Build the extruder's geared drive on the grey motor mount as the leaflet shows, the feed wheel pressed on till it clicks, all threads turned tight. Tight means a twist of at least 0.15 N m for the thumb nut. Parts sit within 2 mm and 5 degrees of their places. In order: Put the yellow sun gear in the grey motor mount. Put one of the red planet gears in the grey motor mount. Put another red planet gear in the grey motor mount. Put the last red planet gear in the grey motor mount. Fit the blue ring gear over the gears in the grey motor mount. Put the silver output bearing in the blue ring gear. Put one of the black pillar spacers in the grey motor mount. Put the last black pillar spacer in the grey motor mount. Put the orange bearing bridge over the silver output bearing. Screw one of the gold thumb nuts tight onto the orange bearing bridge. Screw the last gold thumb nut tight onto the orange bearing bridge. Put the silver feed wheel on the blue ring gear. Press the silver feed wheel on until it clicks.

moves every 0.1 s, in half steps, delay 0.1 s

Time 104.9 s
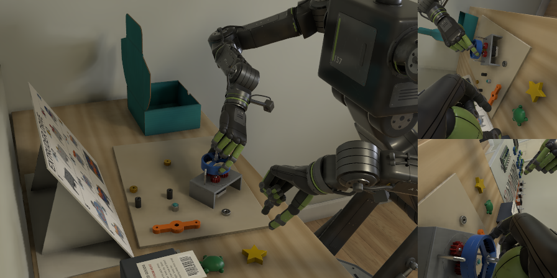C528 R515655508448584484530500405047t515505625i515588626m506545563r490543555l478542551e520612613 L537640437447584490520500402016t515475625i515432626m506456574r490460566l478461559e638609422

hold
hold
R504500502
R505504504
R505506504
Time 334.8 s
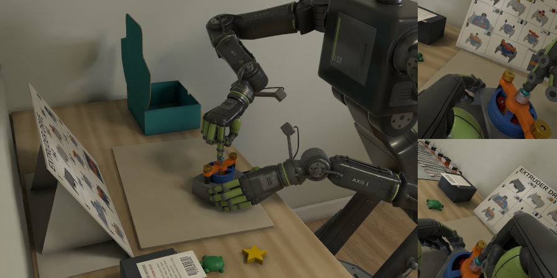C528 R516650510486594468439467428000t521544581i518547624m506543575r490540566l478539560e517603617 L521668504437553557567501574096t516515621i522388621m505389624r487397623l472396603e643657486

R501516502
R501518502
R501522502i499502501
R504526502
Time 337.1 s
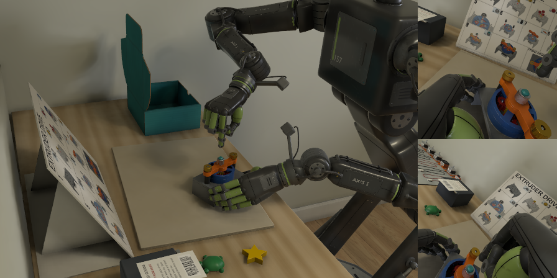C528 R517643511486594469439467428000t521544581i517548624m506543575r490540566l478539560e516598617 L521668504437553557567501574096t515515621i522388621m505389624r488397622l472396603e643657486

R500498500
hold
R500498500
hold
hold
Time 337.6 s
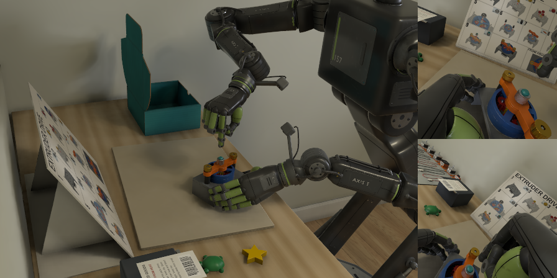C528 R516643511486594469439467428000t521544581i517547624m506543575r490540566l478539560e516598618 L521668504437553557567501574096t516515621i522388621m505389624r487397623l472396603e643657486

R502478506507498503500 Lt499492502i498510503m500510502r501502500
R500458519511494507500 Lt500497501i499503501m500503501r500501500
R499454543518492510500 Lt500501499i500499499m500499499r500499500l500499499
R498464568522490512500e506438551 Lt500503498i500497498m500497498r500496499l500497498
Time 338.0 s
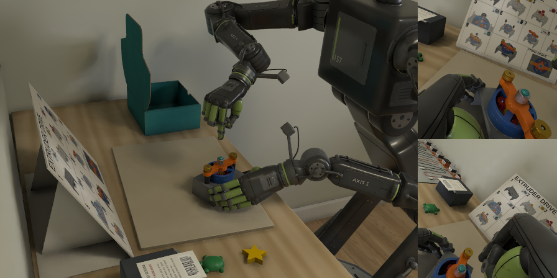C528 R516637514484595474442469425000t521544581i517547624m506543575r490540566l478539560e515594618 L521668504437553557567501574096t516516621i522387620m505388624r487397622l472396603e643657486

R497476585525488513500 Lt499505498i499495497m500495497r500495498l500494496
R497486589526486514500 Lt500513493i499487490m499482486r500479488l498483486
R496492590524484516500 Lt502514492i499487490m499487489r500483489
R496494588521484515500 Lt500510492i500493494r500485489l499490490
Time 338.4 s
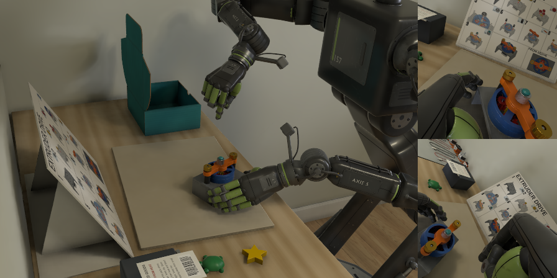C528 R514633533475596489453478415000t521544581i517547624m506543575r490540566l478539560e519582631 L521668504437553557567500574096t516526616i521378613m504376616r487383616l471384594e643657486

R491494576519486512500e542472566 Li500499499m500500498
R486494563516488511500 Lt498501498m500501500l500498498
R495492553514490510500
R509494544510492508500
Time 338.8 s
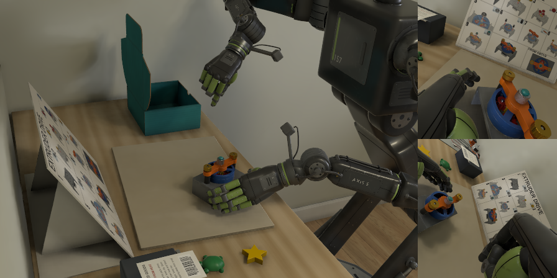C528 R512632551465594499464486408000t521544581i517547624m506543575r490540566l478539560e530577649 L521668504437553557567500574096t515533610i521374610m504373611r487373608l470379588e643657486

R511496524
R504496507
hold
hold
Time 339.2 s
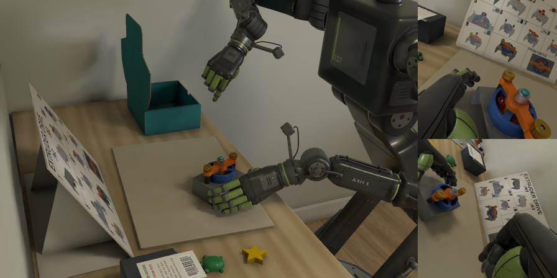C528 R513631554464593500466487407000t521544581i517547624m506543575r490540566l478539560e532577652 L521668504437553557567501574096t515533610i521374610m504374612r487373608l470378587e643657486

hold
hold
L512484490t500504497i500496497m500496497r500496497l499497496
L524468478
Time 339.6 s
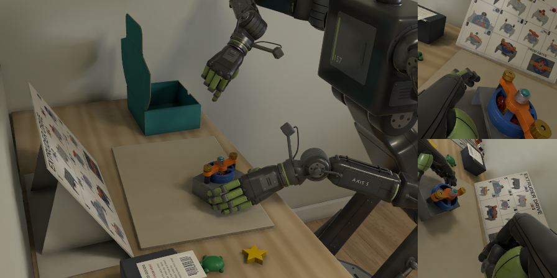C528 R512631554464593500466487407000t521544581i517547624m506543575r490540566l478539560e532577652 L521668504437553557567500574096t515533610i521374610m504373612r487373608l470378587e643657486

L536452463t500503497m500497497
L544440453
L533444448
L518458446e509480435
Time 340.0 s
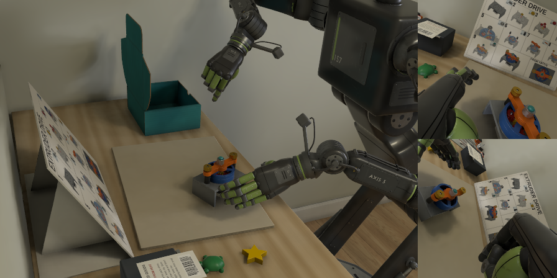C528 R512631554464593500466487407000t521544581i517547624m506543575r490540566l478539560e532577652 L529657496437553557567501574096t515536607i521370607m504370608r487370605l470376585e648654478

L510464444e503478434
L509466443e504474439
L503466441e500472441
L499468442e497472443
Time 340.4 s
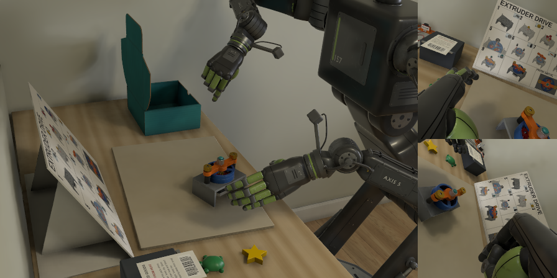C528 R512631554464593500466487407000t521544581i517547624m506543575r490540566l478539560e532577652 L531648482437553557568500574096t515536606i521370607m504370608r487370605l469376585e650648461

L501474452e499476453
L502482466500498500500e503480467
L503488482e502488485
Le501496494
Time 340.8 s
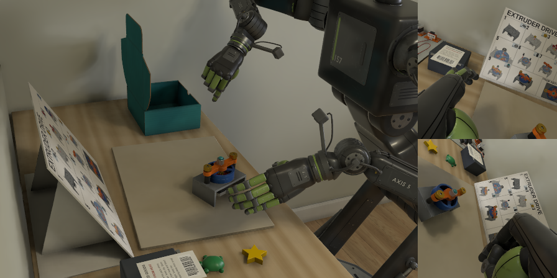C528 R512631554464593501466487407000t521544581i517547624m506543575r490540566l478539560e532577652 L531644474437553557567500574096t515536606i521370607m504370608r487370605l469376585e650644454

hold
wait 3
L501500502
hold
hold
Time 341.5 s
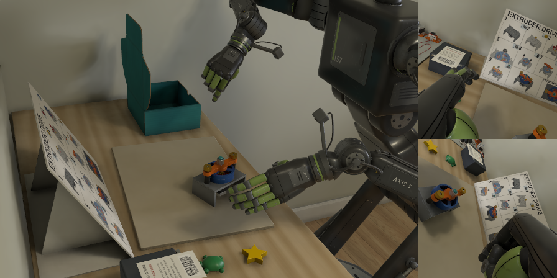C528 R512631554464593501466487407000t521544581i517547624m506543575r490540566l478539560e532577652 L531644475437553557567501574096t515536606i521370607m504370608r487370605l469376585e650644454

hold
Rt500500502i500504501
Rt499498517i499518504m500501511r500499505l500499501
Rt496481538i500537504m499509531r499501525l501498514
Rt495458540i502546500m498538546r498527550l499510538
Rt495448524i505539496m498559537r498555549l494544546
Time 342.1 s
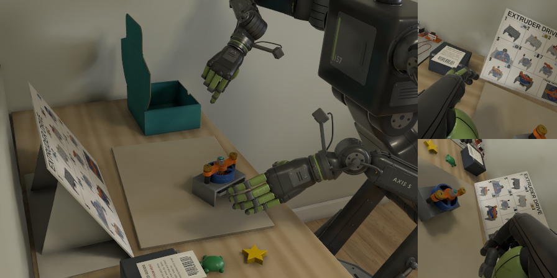C528 R512631554464593501466487407010t519536609i517574629m505547598r489539583l479536569e532577652 L531644475437553557567501574096t515536606i521370607m504370608r487370605l469376585e650644454

Rt498463506i504523495m499552517r499563527l493564526
Rt499483498m500525502r500535506l496553503
Rt500493498m500509499r500517498l500522495
Ri500501500r500507498l501506497
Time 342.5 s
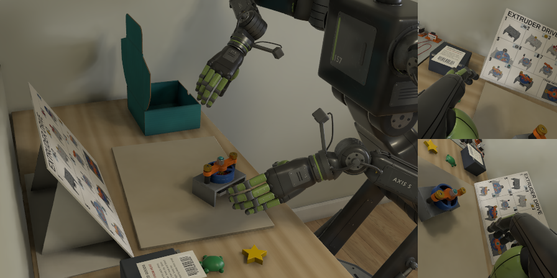C528 R512631554464593501466487407096t515491624i521605624m504603625r488600623l472596606e532577652 L531644475437553557567501574096t515536606i521370607m504370608r487370605l469376585e650644454

Rl500504498
Rl499504498
hold
hold
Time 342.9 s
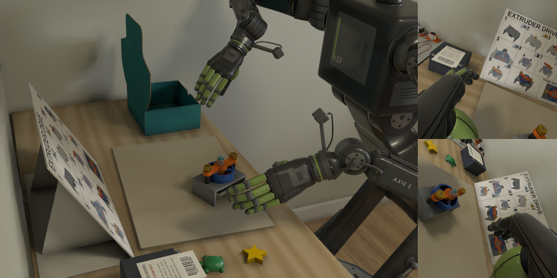C528 R512631554464593501466487407096t515488623i521606624m504606625r488606621l472604603e532577652 L531644475437553557567501574096t515536606i521370607m504370608r487370605l469376585e650644454

Rl500501500
hold
hold
hold
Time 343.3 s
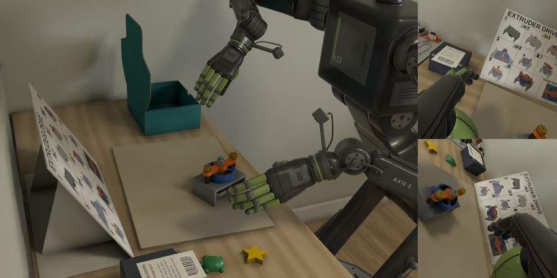C528 R512631554464593501466487407096t515487623i521606624m504606625r488607621l472603603e532577652 L531644475437553557567501574096t515536606i521370607m504370608r487370605l469376585e650644454

hold
hold
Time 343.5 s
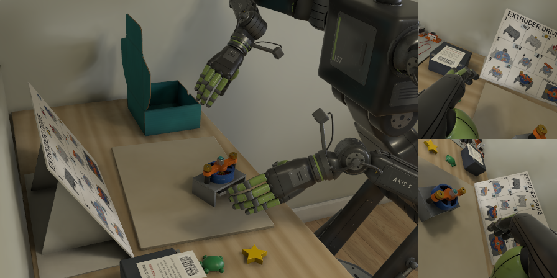C528 R512631554464593501466487407096t515487623i521606624m504606625r488607621l472603603e532577652 L531644475437553557567501574096t515536606i521370607m504370608r487370605l469376585e650644454

hold
hold
hold
hold
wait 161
done
